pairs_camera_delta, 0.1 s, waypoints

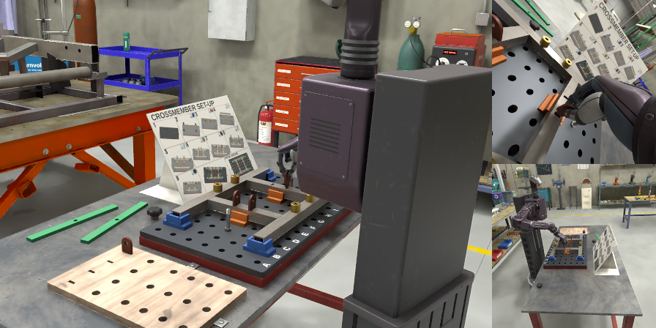R 120 25 1511, -2 93 36, -83 -22 51, 1, tips 13 31 104, 20 45 105, 6 45 105, -8 36 47, -18 35 43. Base. Camera 588, 3 -95 -31

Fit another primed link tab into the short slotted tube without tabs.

position x=-1 y=+5 z=+3 rotation rx=-0.2 ry=+0.1 rz=-0.2 grip=-1 thumb thumb_x=+1 thumb_y=+12 thumb_z=-5 index index_x=-2 index_y=-6 index_z=-3 middle middle_x=-1 middle_y=-7 middle_z=-3 ring ring_x=+0 ring_y=+0 ring_z=+0 little little_x=+1 little_y=-1 little_z=+0 | base forward=+0 left=+0 turn_left=+0.0
